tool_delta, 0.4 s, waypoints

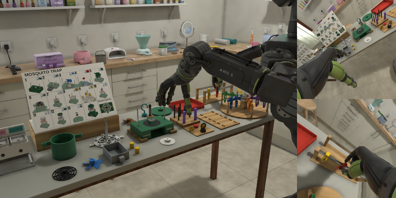R 458 554 1797, 1 100 0, -49 1 87, 11, tips 15 28 124, 15 65 126, 7 43 74, -10 40 66, -22 39 59. L 90 335 869, 0 100 0, 56 0 -83, 96, tips 15 12 123, 21 -106 124, 4 -106 125, -13 -107 122, -28 -104 102. Base. Camera 646, -1 33 94, 100 2 0

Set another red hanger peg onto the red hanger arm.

R500500500499500499489t500509501i501490500m500500500r500500499l500500500 L501500500500500500500 B500500500
